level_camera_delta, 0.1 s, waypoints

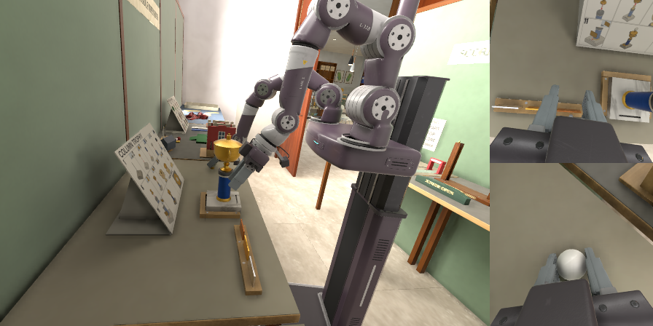R -131 454 1237, -61 75 25, 38 0 93, 41. L 0 281 636, -53 85 -4, -7 0 100, 38. Base. Camera 484, 4 33 94, 99 -11 0

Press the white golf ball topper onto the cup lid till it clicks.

R499500501501499500490 L500500500 B499500500
